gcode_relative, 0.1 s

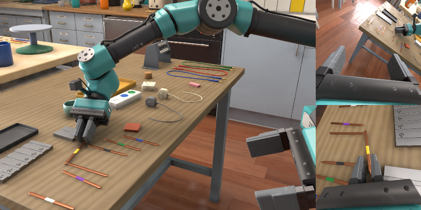R 835 -37 824, 20 80 -56, 97 -24 0, 14. L 493 301 944, 91 -22 -36, -14 -96 25, 94. Camera 659 683 1214, -3 -92 -39, -100 3 1

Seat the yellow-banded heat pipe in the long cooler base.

T1 G91 G1 X0.4 Y-0.1 Z-0.7
